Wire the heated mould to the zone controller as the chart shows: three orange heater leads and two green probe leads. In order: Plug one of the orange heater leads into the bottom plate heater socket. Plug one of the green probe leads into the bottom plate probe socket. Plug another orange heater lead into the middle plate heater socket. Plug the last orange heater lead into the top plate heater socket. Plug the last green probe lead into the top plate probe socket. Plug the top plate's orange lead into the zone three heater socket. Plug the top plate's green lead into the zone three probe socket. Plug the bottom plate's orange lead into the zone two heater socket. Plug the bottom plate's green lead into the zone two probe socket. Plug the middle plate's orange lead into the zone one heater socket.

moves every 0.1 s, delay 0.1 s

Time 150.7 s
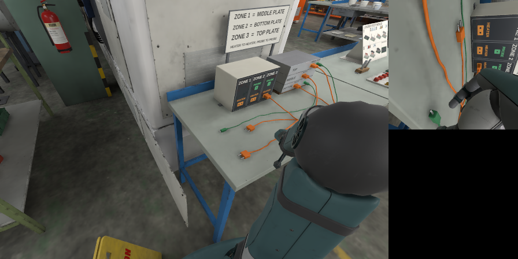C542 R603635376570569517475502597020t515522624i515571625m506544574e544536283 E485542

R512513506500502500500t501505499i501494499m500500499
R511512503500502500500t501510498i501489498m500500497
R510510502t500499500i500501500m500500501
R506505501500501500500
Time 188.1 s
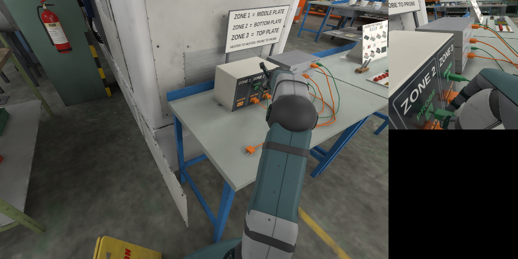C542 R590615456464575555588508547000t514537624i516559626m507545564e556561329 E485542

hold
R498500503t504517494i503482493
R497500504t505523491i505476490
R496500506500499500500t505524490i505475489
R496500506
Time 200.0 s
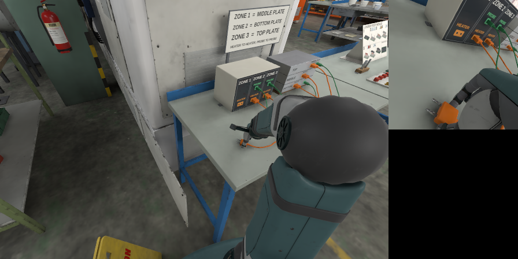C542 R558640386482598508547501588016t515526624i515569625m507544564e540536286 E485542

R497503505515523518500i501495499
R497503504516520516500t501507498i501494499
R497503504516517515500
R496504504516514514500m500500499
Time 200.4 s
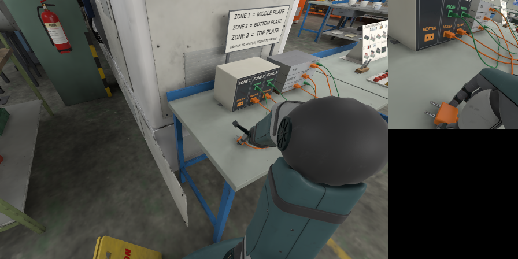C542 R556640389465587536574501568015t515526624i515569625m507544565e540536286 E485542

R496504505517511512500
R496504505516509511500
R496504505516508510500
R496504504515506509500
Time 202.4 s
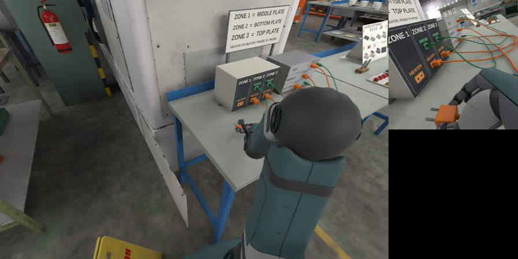C542 R557633406458553574588503548015t515527624i515569626m507545563e543539298 E485542

R523500555495501499500t502516496i502484496
R523501552495501499500t502518495i503482495
R521501544496501499500t502521494i503480494
R517501534t502523493i503477493
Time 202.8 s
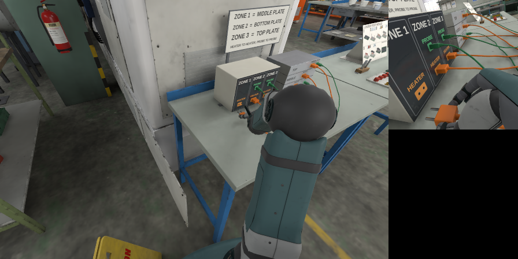C542 R565633428459559570588505547015t516527624i515569625m507545563e547546311 E485542

R511500519499500499500t502524492i503476492
R505500507
Rt501517495i502483495m500500499
Rt500510497i501489497
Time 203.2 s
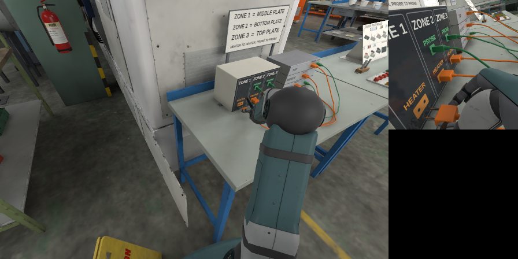C542 R570634437460561568588506547014t516527624i515568625m507545563e549550318 E485542

hold
hold
R501499503i502490498
R501498506500501501500
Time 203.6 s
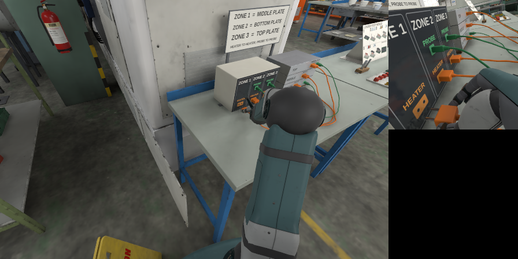C542 R570634437460561568588506547015t515526624i515568625m507545562e549550318 E485542

R502497507
R501498507
R499499508501500500500
R497500509
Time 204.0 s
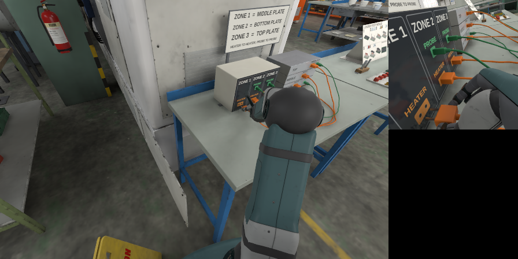C542 R571633440460561568588507546015t515527624i515569625m507545562e549551319 E485542

R498502509500499500500
R499503509
R498502508
R496499507
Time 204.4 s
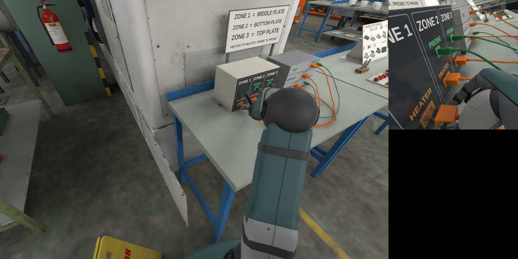C542 R570633444459560568588506547015t515527624i515569625m507545562e549553322 E485542

R496497504t502512498i501488497
Rt504514497i502485496
Rt504517496i502483495
R497500502t505520494i503481494
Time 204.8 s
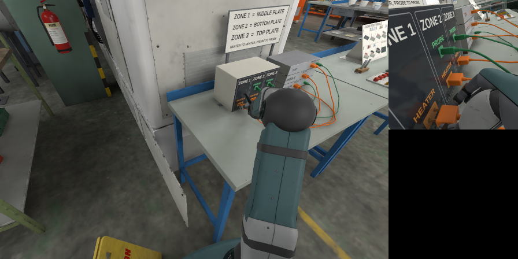C542 R569633445459560568588507547015t513527624i515568625m507545562e549553323 E485542

R497500502500499500500t505526491i504475491m500500501
R496499503t507538484i507464484
R495499505t507538483i507463483
R494499507t507539482
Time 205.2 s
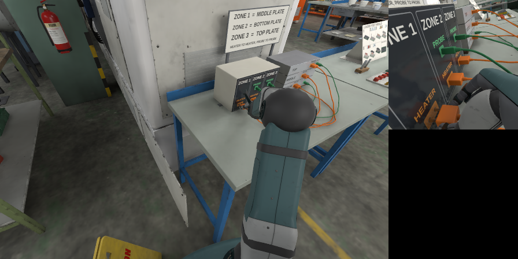C542 R569633445459561568588507548014t513528624i515568625m507545563e549553323 E485542

R494500509501499500500t508538482i507462482
R494501508
R494500507500499500500
R494500508
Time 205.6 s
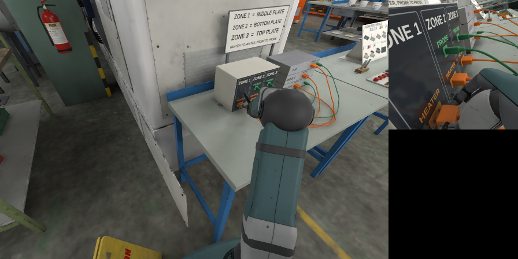C542 R568633447458560568587506548013t513528624i515568625m507545563e549554324 E485542

R493500508
R494501508
R494501508501499500500
R494501508t508538483
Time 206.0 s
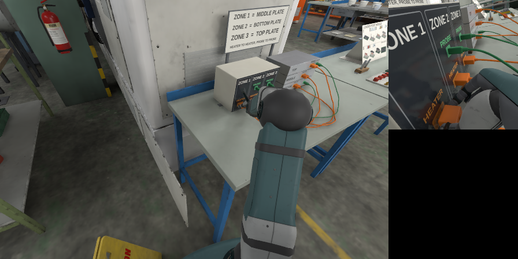C542 R567633449457560567587507549013t511529623i516568625m507545563e548555325 E485542

R494501508
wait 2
R496502504t505520494i503479494
R497502501t501500500i500499500
R497502501t500498500i500502500
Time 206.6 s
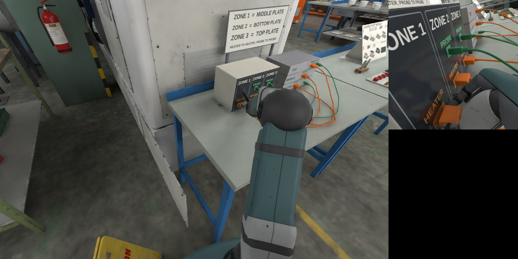C542 R567632448458560568587507549013t510529623i515569625m507545563e548555325 E485542

R499502500500500500500t500496500i501503500
R503502495t502490501i501505500m500499503
R506501488500501500500t503491501i500505500m500498506
R508501485500502500500t504495501i500503500m500498507
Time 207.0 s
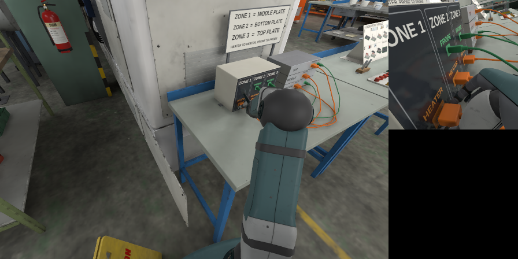C542 R568633447458560568587506548023t511522624i515575625m507545565e549554324 E485542

R509501486500502500500i500498500m500500506
Rt502500500m499500505
R502500497i500498500
Rt501500500m500500502
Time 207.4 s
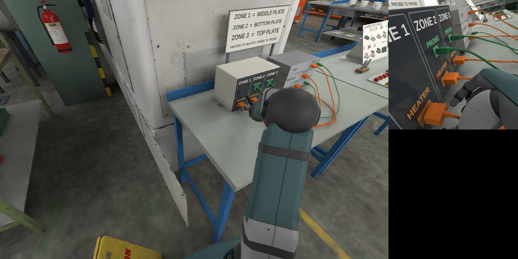C542 R570633442459560569588506546025t514519624i515575625m506543573e549552321 E485542

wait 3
Rt501505500i500495500
R501500500
Rt500504500i500495500
Rt500504500i500495500
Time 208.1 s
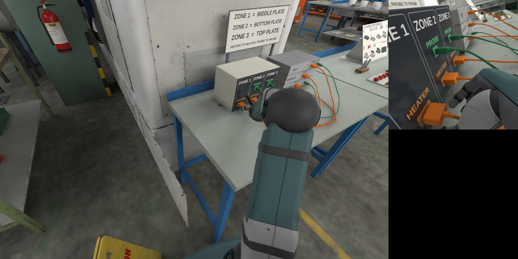C542 R570633442460560569588506546020t515522624i515571625m506543574e549552321 E485542

Rt500504500i500495500
Rt500504500i500495500
Rt500504500i500495500
Rt500504500i500495500
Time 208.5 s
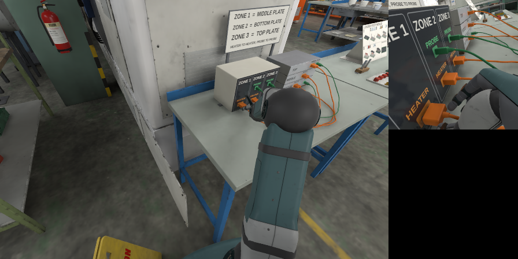C542 R571633442460560569588506546012t515527624i515565626m506543574e549552321 E485542

Rt500504500i500494500
Rt500505500i500499500
Rt500505500
Rt500505500
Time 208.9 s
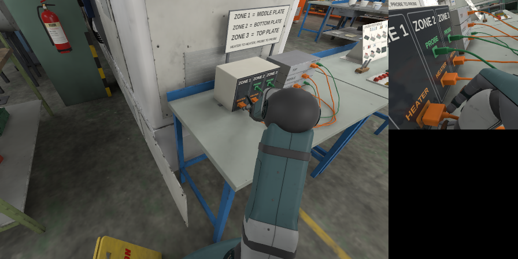C542 R571633442460560569588506546007t515531625i515562626m506543574e549552321 E485542

R498500502t500505500
R496500503t501505500
R495500505500499500500t501506500
R495500507t501506499
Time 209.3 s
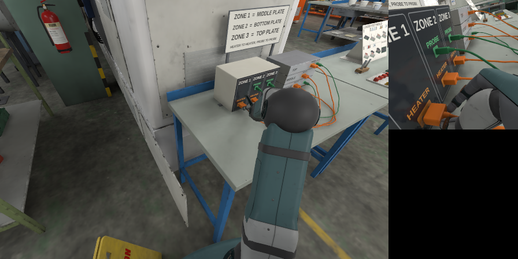C542 R570633443459560569588506547003t513536625i515564626m506544574e549552321 E485542

R495501509500499500500t503502499i501495499
R493501510t504508497i502489497m500500499
R492501512500498500500t505513495i503483495m500500497
R491501514t505517494i503480493
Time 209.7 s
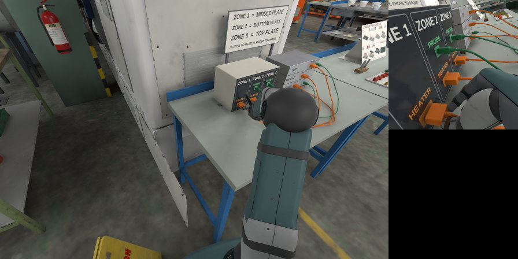C542 R569633444459560568588507547002t512537624i515565626m506544574e549553322 E485542

R490501514m500500497
Rm500500497
Rm500500497
hold
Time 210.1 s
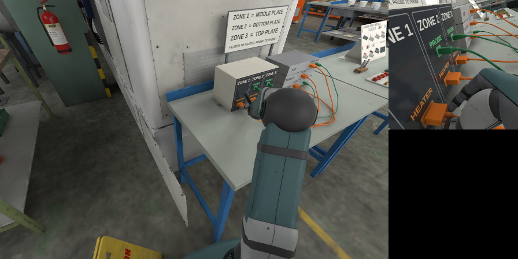C542 R569633445458561568588508547003t512536624i515564626m507544570e549553323 E485542

R492502510i503481494m500500498
R494502506t504508497i502490497m499500500
R497501501501500500500t503489500i500506500m500499503
R497501500501500500500t503476500i500517500m500500505
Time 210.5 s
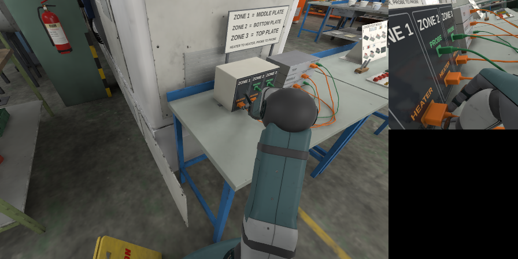C542 R569633444459561568588507547003t512536624i515564626m506544568e549553322 E485542

R498500500t502473501i500520500m500500505
R501494497t502480500i501520500m500500502
R506487490500501500500t500493499i500507499m500500502
R509480484500502500500t500499500i500500499
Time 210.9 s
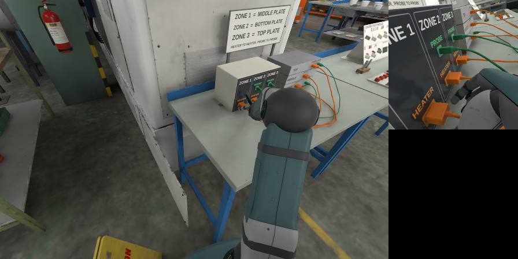C542 R570633443459560569588507547037t515511625i515584626m506543573e549552321 E485542

R513477480500503500500t500501500i500497500
R520475472499505500500
R527473462498506501500
R532474454498508501500
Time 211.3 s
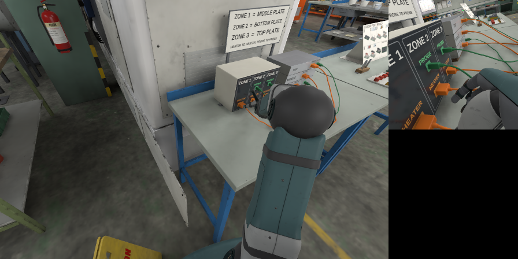C542 R575624434462560570590507543038t515510624i515583625m506543574e549546311 E485542

R534478451497509501500
R534480449497509501500
R533479447496509501500
R530479445496510501500
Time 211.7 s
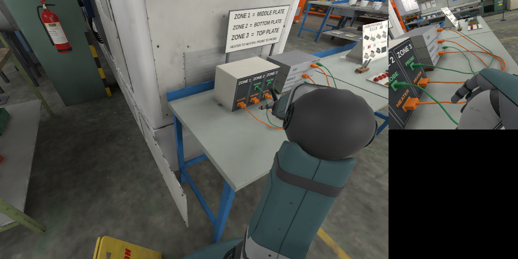C542 R589614415470562572595509531038t515510624i515583625m506543575e547539295 E485542

R528478444497510502500
R525478443497510502500
R523478442496510502500
R520478441496510502500
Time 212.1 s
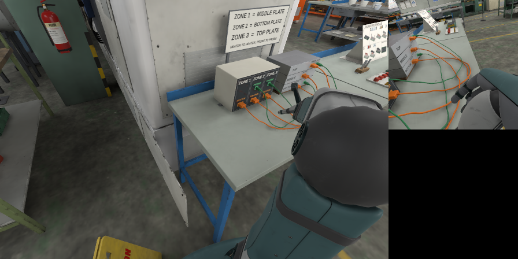C542 R600605393479564573598512517038t515510624i515583625m506543575e541535278 E485542

R517478442497511502500
R513479445497510502500
R509482453497508502500
R505489472498505501500
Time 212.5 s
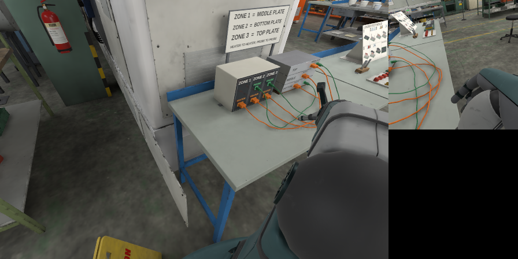C542 R607596370488567573599516502038t515510624i515583625m506543575e530535263 E485542

R503496489
hold
hold
hold
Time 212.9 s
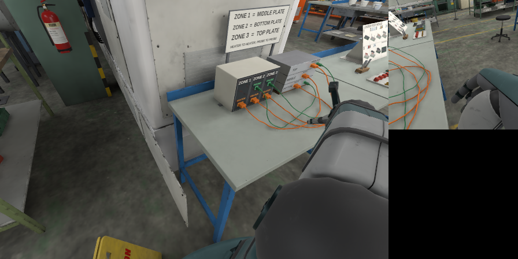C542 R608594362490568573599516498038t515510624i515583625m506543575e526536259 E485542

hold
R501500500
hold
R501500500
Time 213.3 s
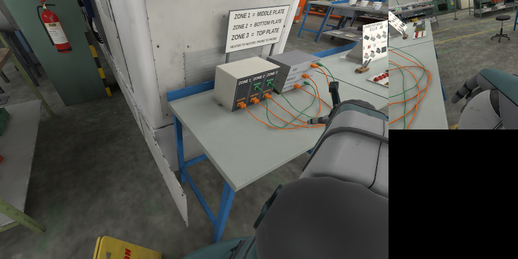C542 R608594362491568573599516498038t515510624i515583625m506543575e526536259 E485542

hold
R501500500500500500500
hold
hold
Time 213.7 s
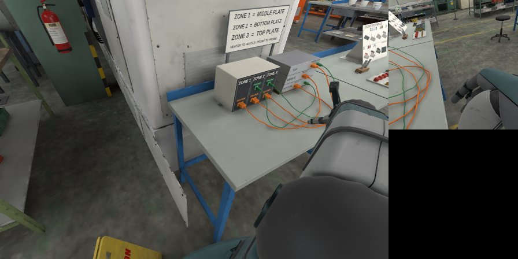C542 R609594362491568573599516497038t515510624i515583625m506543575e527536259 E485542

done
